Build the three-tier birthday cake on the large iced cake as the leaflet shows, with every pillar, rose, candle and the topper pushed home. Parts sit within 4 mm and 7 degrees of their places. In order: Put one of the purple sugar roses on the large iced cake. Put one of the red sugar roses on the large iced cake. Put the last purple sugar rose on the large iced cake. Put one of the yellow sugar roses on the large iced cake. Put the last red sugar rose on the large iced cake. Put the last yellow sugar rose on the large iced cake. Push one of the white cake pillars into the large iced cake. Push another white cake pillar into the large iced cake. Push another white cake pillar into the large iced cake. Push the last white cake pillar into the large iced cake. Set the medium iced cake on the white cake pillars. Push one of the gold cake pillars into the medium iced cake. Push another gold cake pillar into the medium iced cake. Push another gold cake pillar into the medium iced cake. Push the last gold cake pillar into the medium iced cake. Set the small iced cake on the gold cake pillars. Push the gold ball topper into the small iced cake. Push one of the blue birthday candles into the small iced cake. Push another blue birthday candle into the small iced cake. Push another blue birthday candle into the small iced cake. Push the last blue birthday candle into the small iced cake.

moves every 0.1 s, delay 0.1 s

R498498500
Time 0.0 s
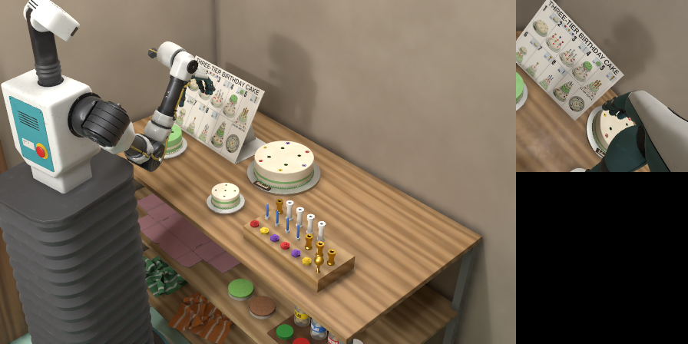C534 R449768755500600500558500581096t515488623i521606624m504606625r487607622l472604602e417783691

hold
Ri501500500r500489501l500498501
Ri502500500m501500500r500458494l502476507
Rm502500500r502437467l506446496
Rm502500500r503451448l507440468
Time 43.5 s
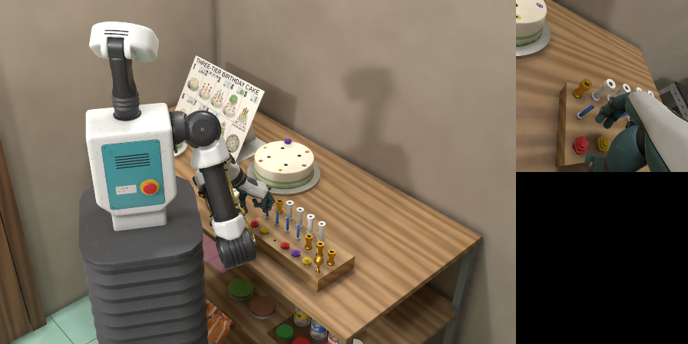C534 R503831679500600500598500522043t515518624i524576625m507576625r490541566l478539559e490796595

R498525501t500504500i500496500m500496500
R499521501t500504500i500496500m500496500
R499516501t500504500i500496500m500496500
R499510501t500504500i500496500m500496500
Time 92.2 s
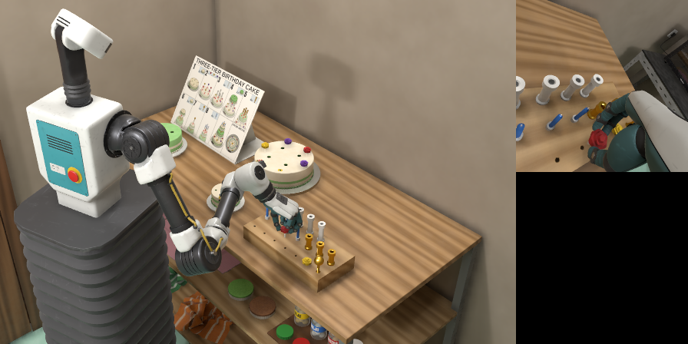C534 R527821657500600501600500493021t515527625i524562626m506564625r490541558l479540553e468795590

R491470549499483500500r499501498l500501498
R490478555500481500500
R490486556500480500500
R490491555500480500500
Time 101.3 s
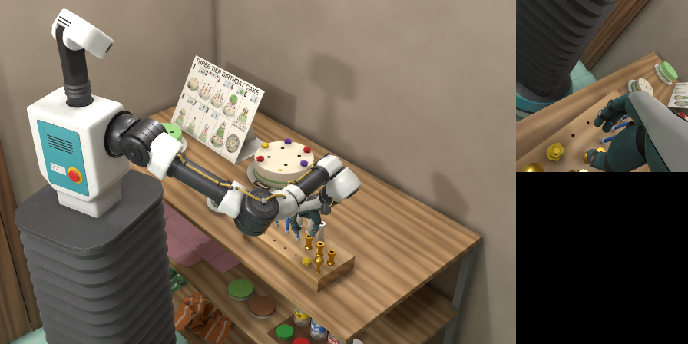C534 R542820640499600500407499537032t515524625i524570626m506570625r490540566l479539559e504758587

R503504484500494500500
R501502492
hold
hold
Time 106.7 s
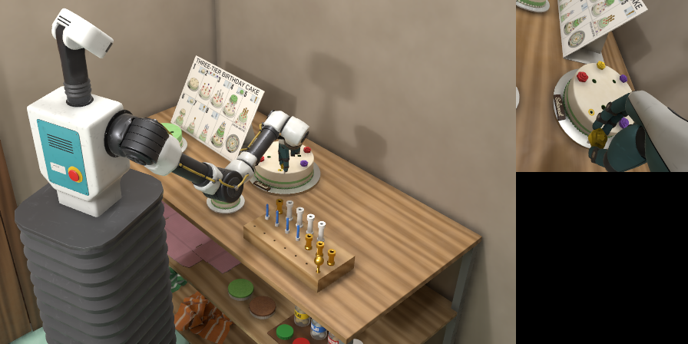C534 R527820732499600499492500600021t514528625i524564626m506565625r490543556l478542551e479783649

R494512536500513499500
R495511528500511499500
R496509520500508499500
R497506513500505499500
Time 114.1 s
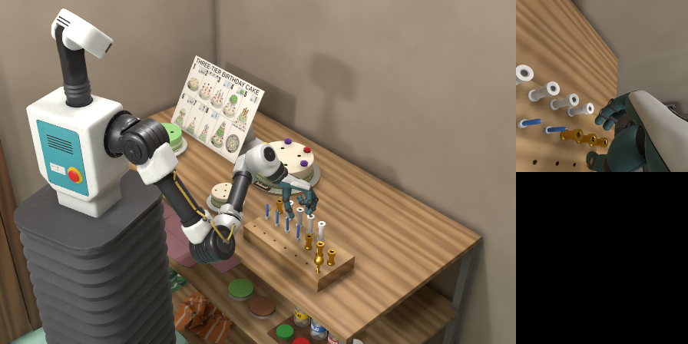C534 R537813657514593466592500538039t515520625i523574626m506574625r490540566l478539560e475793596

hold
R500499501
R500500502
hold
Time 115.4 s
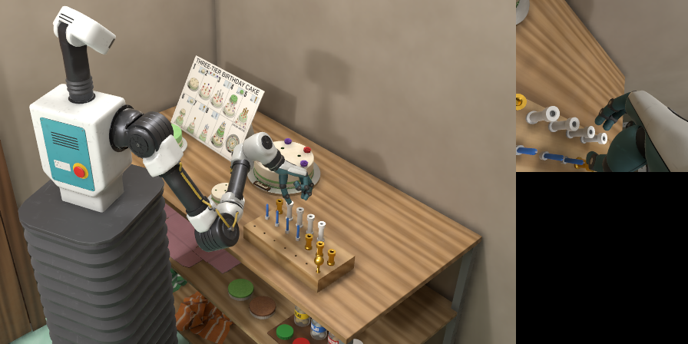C534 R534813686518593468587501549039t515520625i523574626m506574625r490540566l478539560e478794619

B520509534
hold
hold
hold
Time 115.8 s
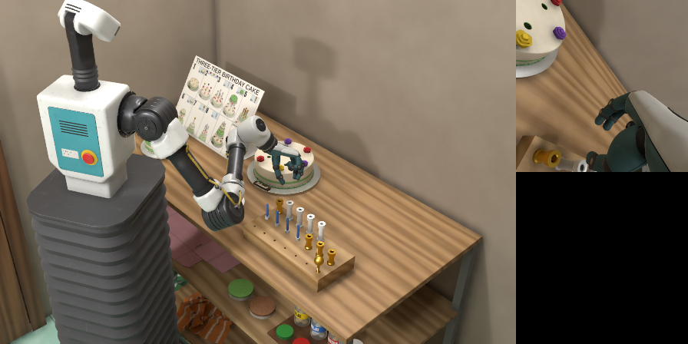C534 R530813700520593468584501554039t515520625i523574626m506574625r490540566l478539560e481793627

hold
hold
hold
hold
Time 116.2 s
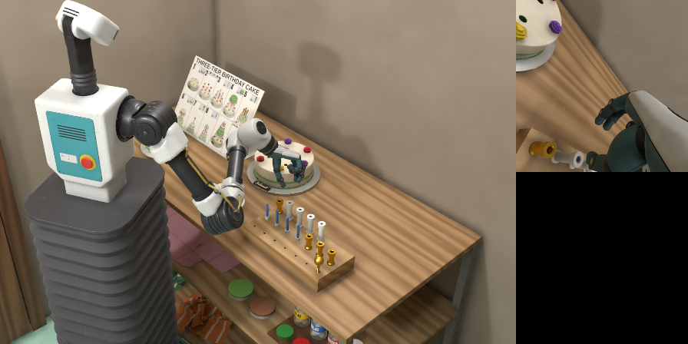C534 R531813698520593469584500554039t515520625i523574626m506574625r490540566l478539560e480793628

hold
hold
R499496490
R498497483
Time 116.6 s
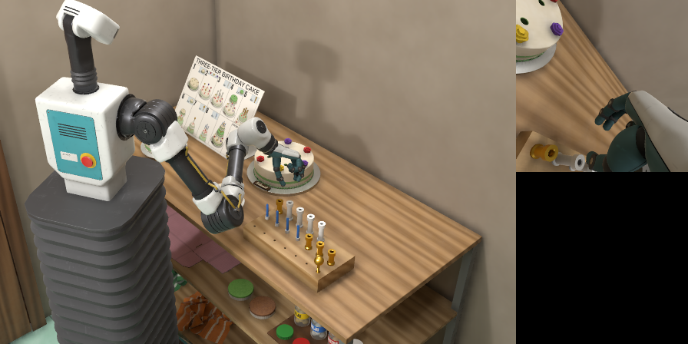C534 R531813699520593469584500554039t515520625i523574626m506574625r490540566l478539560e480793628

R498506478
R497518478
R498523483
R498521490
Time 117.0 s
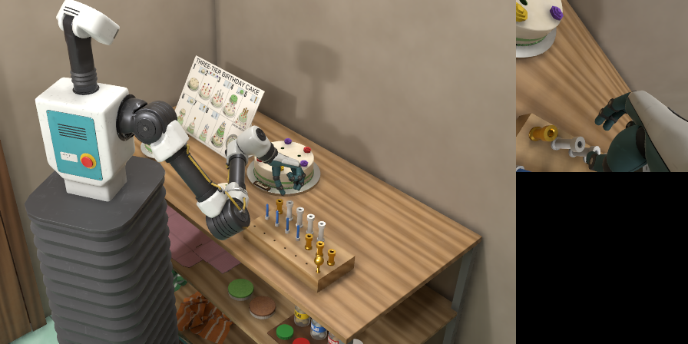C534 R530819690520593469584500554039t515520625i523574626m506574625r490540566l478539560e484787614

R499512497500501499500
hold
R499499501
hold
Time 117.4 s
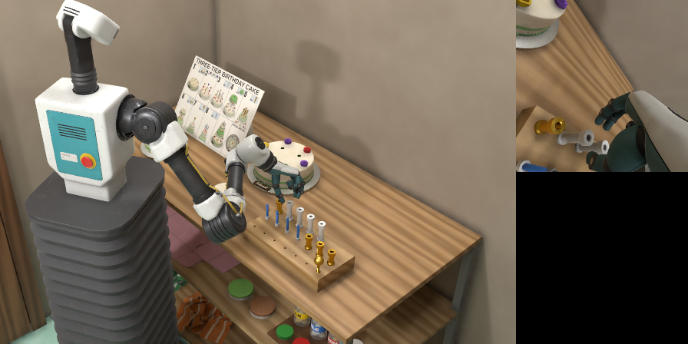C534 R530822689520593469585500553039t515520625i523574626m506574625r490540566l478539560e482788613

hold
R500507502t500506500i500493500m500495500
R501514503
R500516502t500506500i500493500m500495500
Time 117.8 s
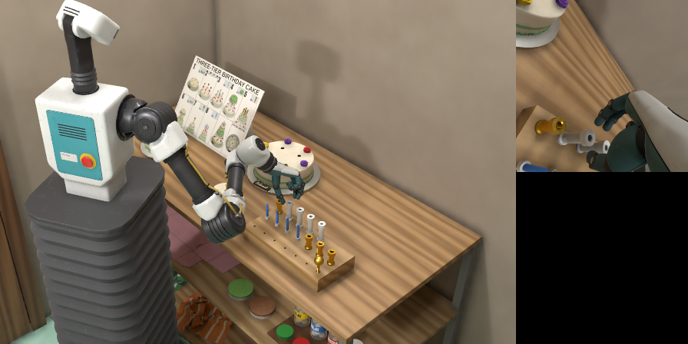C534 R531825689520593468585500553030t515525625i524569626m506570625r490540566l478539560e480790613

R500511502t500505500i500493500m500495500
R499506501t500505500i500493500m500495500
Rt500505500i500493499m500495500
Rt501500500i500498499m500495500
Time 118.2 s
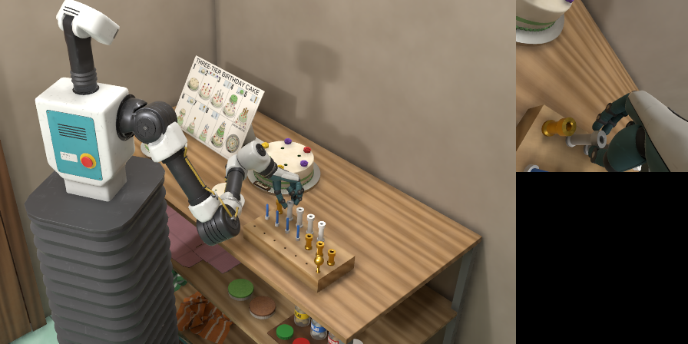C534 R531829689520593468585500553020t514529625i524562626m506564625r490540566l478539560e478791614

Rm500495500
Rt501505499i500497500m500500499
Rt501511497i499495499m500500499r500500499l501500499
Rt501513497i499494499m500498499r500500497l501500497
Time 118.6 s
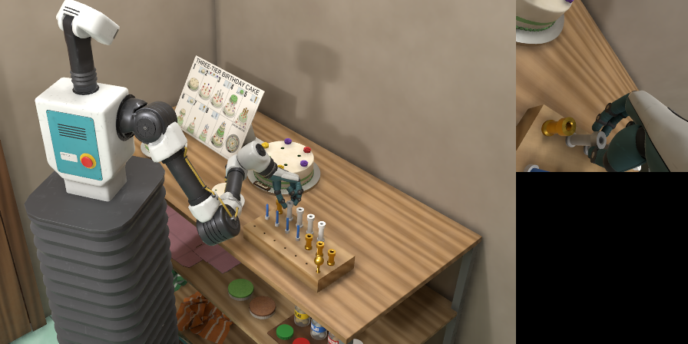C534 R531829689520593469585500553019t515529625i524561626m506563625r490540565l478539559e478791614

R499494501t501509498
R499486501t501507499i499495499r500500497l501500497
R499475501t501506499i499495498m500497499r500500497
R499465501500499500500m500498499l500501498
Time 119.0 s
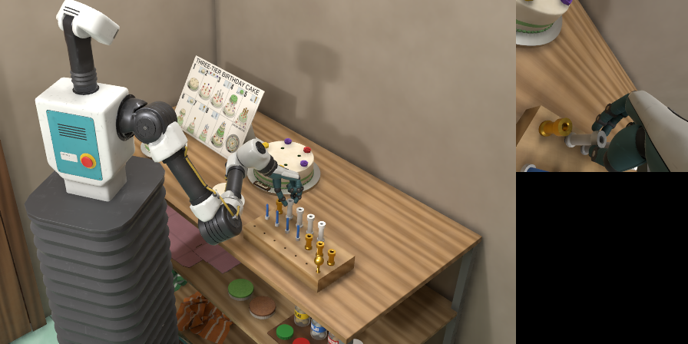C534 R531824689520593469584500553018t514529625i524561626m506563625r490540562l479539556e481789613

R499462511500496500500r500501498
R498465529500491500500
R497473545500487500500r500501500
R496480554500484500500
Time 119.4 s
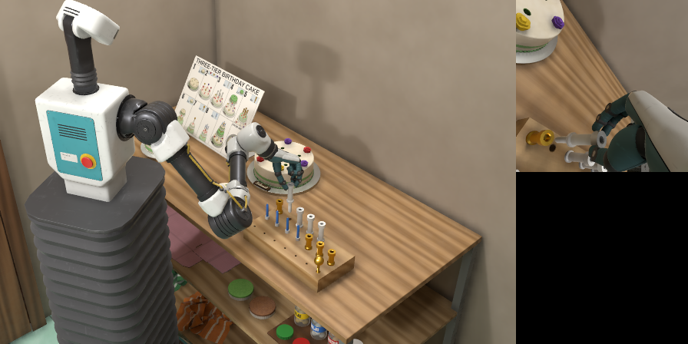C534 R531812696523593471580499560018t514529625i524561626m507563625r490541560l479540554e486787617

R496485556500483500500
R496488557500482500500
R497489556500482500500
R497491556500482500500
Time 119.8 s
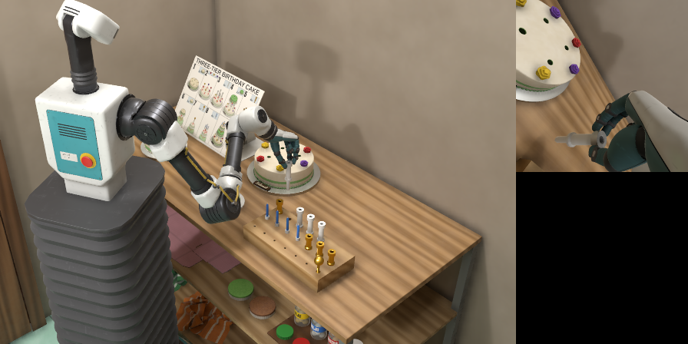C534 R529806721529593477561500579018t514529625i524561626m507563625r490541560l479540554e476796646

R497492556501482499500
R496493556501482499500
R496494555501482500500
R496495556500482500500
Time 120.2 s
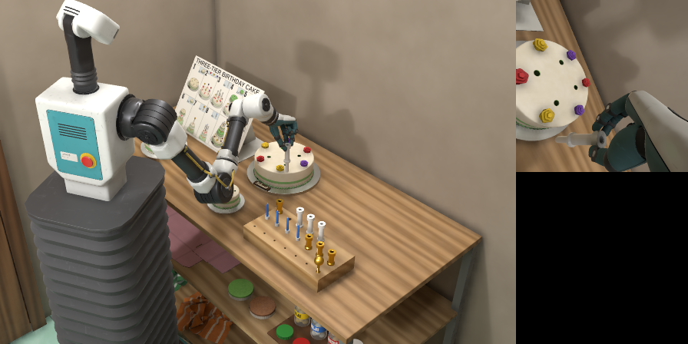C534 R529804741534593484543500590018t514529625i524561626m507563625r490541560l479540554e471795661

R497496555501482500500
R497497555501482500500
R497499552501483500500
R497501548501484499500
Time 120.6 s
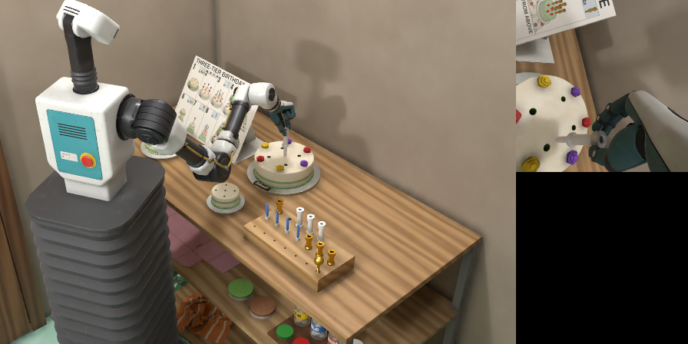C534 R527803767536593494516500599018t514529625i524561626m507563625r490541560l479540554e469785683

R497503542501486500500
R498505535501488500500
R498508527501491500500
R498510518501493500500
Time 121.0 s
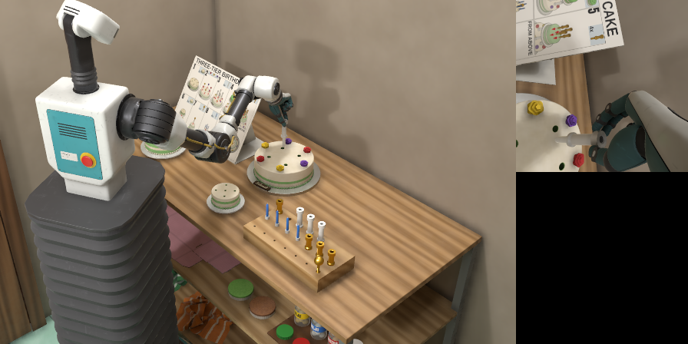C534 R527805781537593500500500600018t514529625i524561626m507563625r490541560l479540554e468777692

R499509509
hold
hold
R498498499
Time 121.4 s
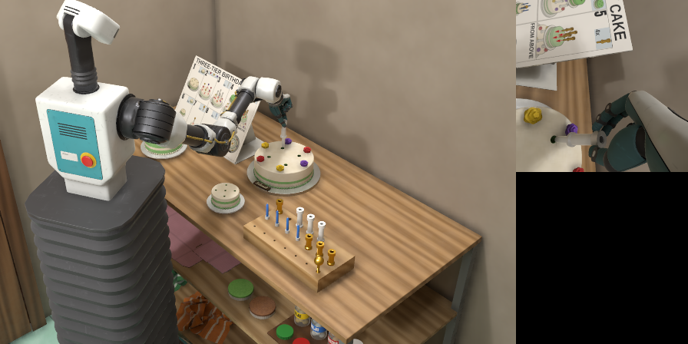C534 R527808785537593502496499600018t514529625i524561626m507563625r490541560l479540554e468773695

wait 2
R498499499
R498500499499500500500
R498501499
R498501499
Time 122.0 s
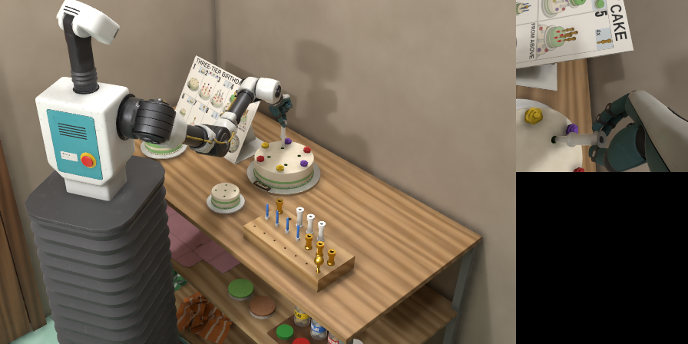C534 R526809785537593502496500600018t514529625i524561626m507563625r490541560l479540554e468774695

R498504499
R498506499
hold
hold
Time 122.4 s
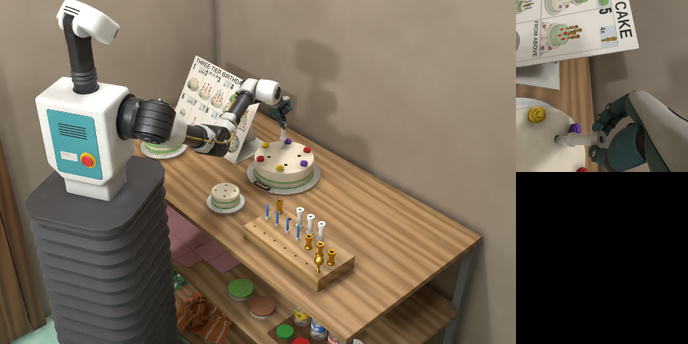C534 R526811785537593501496500600018t514529625i524561626m507563625r490541560l479540554e468774695

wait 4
R498498498
hold
hold
R499497499
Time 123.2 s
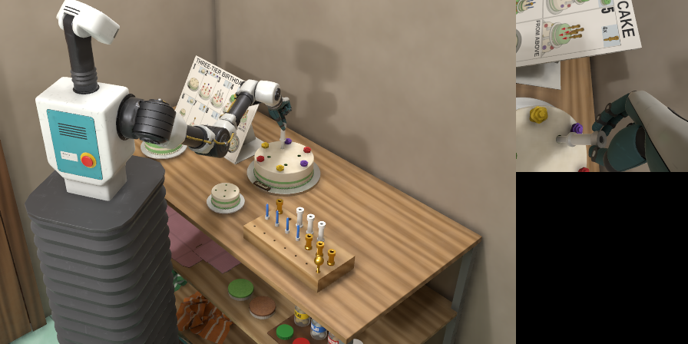C534 R526812785537593501496500600018t514529625i524561626m507563625r490541560l479540554e468774695

hold
R499499499
R499509499
R499519499
R498523499i500496499
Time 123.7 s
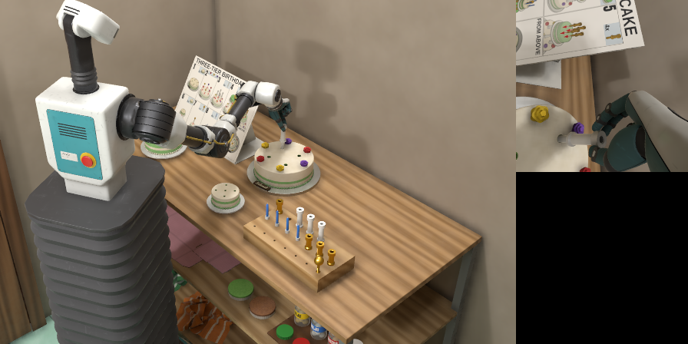C534 R526816785537593501496500600018t514529625i524561626m507563625r490541560l479540554e468775694

R498519500
R498510499
R498502499
hold
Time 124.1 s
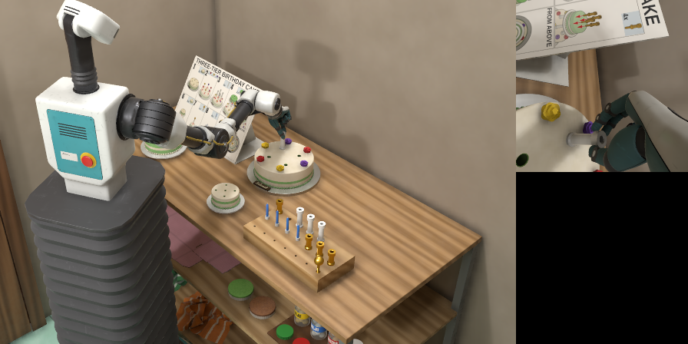C534 R526821785537593501496500600018t514529625i525561626m507563625r490541560l479540554e467775694

R499499499
hold
Rt500503499i499498499m500499499
R499497499t500499500i500499500m500499500
Rt500498500i500502500m500502500
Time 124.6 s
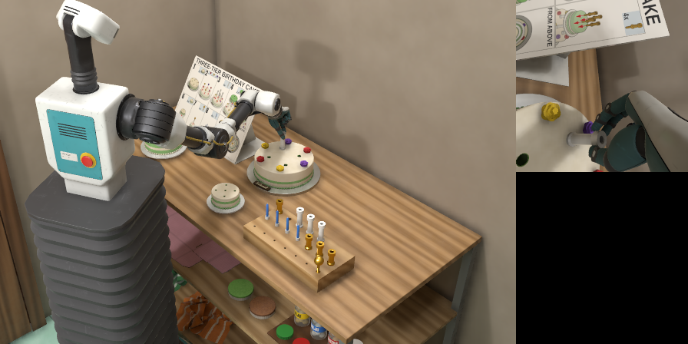C534 R526821785537593501496500600019t514528625i525562626m507563625r490541560l479540554e467775694

Rt500496500i500504500m500505500
Rt500494500i500510500m500508500r500500501l500500501
Rt501496500i500507500m500505501r500499503l500500502
Rt501499499m500502500r500499504
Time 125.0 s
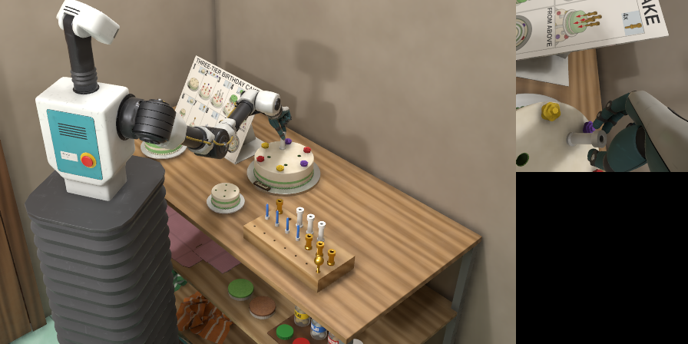C534 R526821785537593501496500600032t514523625i525570626m507570625r490541562l478540555e467775694

R498496499t501497500i499504500m500503500r500499503l500500502
R498486499t500497500m500503500r500500502
R499476496500501500500r500500502l500500502
R501474482500507500500
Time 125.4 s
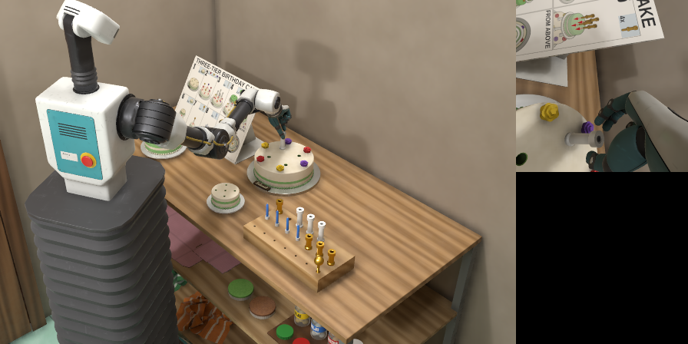C534 R526818785537593501496500600038t515521625i524573626m507573625r490540565l478540557e467775694

R503480465500513500500
R504488452500518499500
R505492448500519499500l501499501
R505496447499520500500
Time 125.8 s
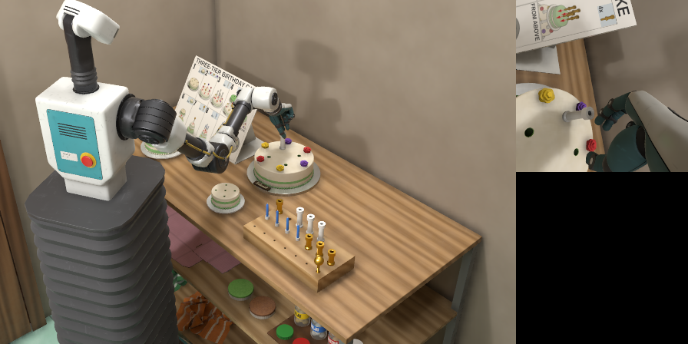C534 R528811768537593494517499598038t515520625i524574626m507573626r490540566l478540559e467786682

R505498448499521500500
R505499448499521500500
R505501447500521500500
R506501447500521500500
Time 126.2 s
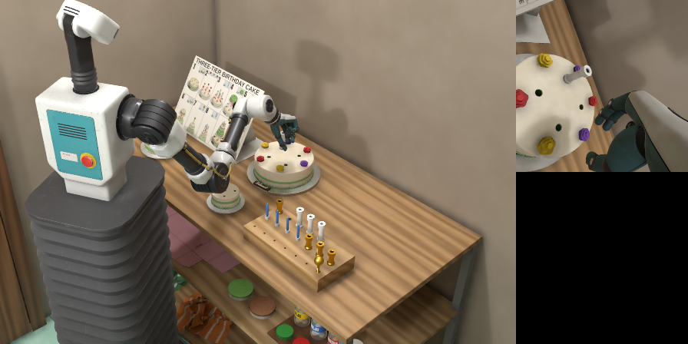C534 R530811747533593484544500590039t515520625i524574626m507573626r490540566l479539559e469793668

R506502447499521500500
R506502447499520500500
R506503447499520500500
R505504448499520500500
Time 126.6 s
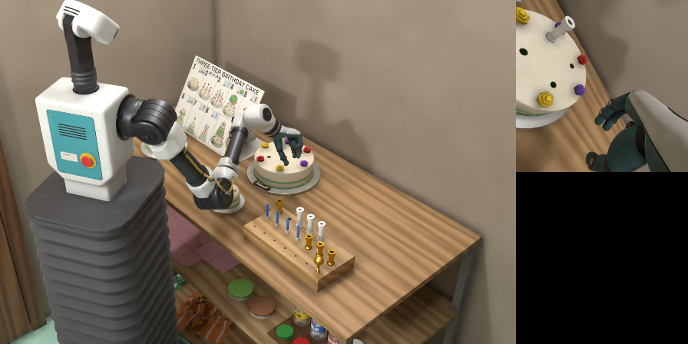C534 R533813725527593475567500574039t515520625i524574626m507573626r490540566l479539559e473796652

R505505448499521500500
R505505448499521500500
R506505448499520500500
R506506448500520499500
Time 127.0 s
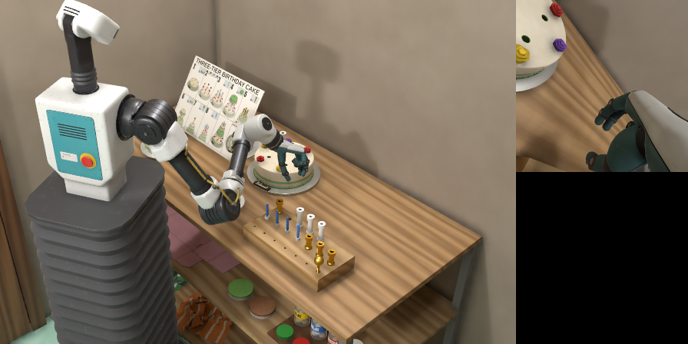C534 R536816704519593468586500552039t515520625i524574626m507573626r490540566l479539559e479794635

R506507450500519499500
R505508455499518500500
R504508462499515500500
R503508472500512500500
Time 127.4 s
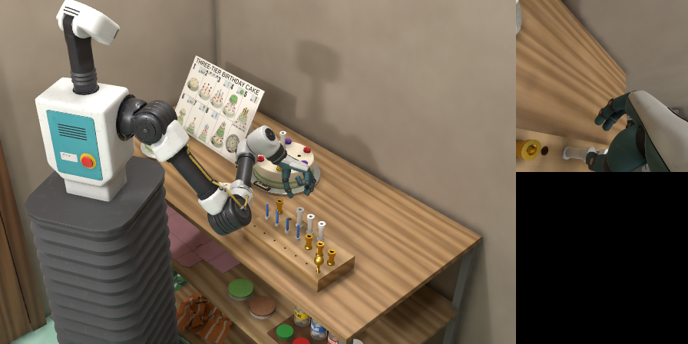C534 R538819685511593464596500530039t515520625i524574626m507573626r490540566l479539559e487787619

R502508479500508500500
R500505489500505500500
R499502496
hold
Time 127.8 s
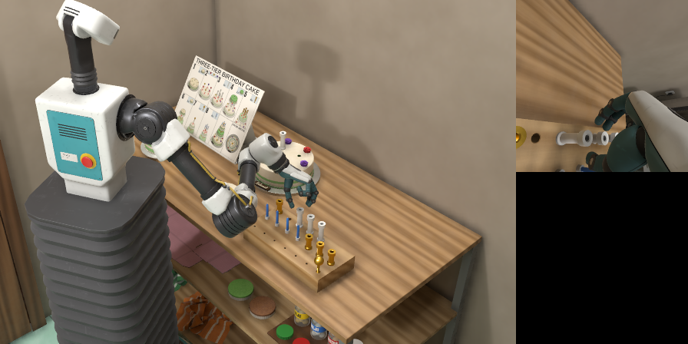C534 R539822680509593464598499522039t515520625i524574626m507573626r490540566l479539559e489783614

hold
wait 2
R500499502
R500499503
hold
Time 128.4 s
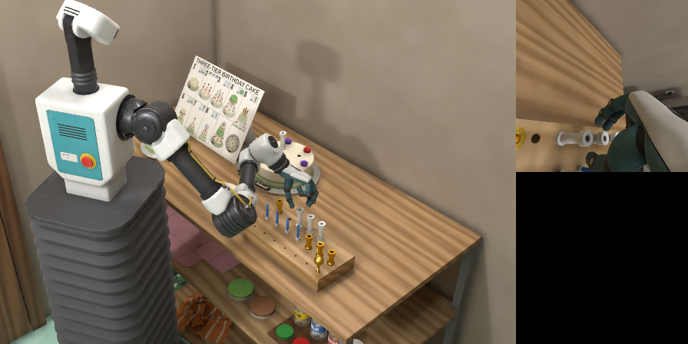C534 R539822680509593464598499522039t515520625i524574626m507573626r490540566l479539559e489783614

hold
hold
R499508500t500506500i500493500m500494500
R498515500
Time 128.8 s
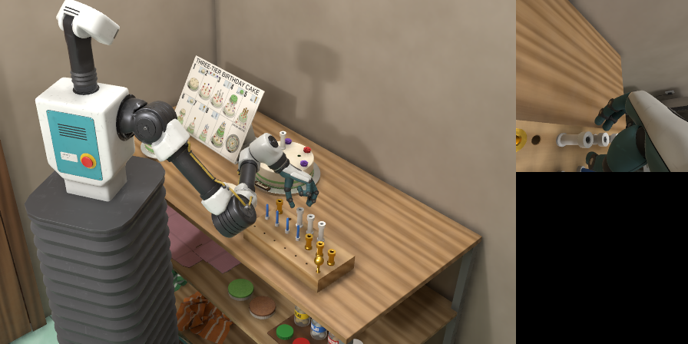C534 R539822680509593464598499522038t515520625i524573626m507573626r490540566l479539559e489784615

R498516500t500506500i500493500m500494500
R499511501t500505500i500493500m500494500
R499506501t500505500i500493500m500494500
Rt500505500i500493500m500494500
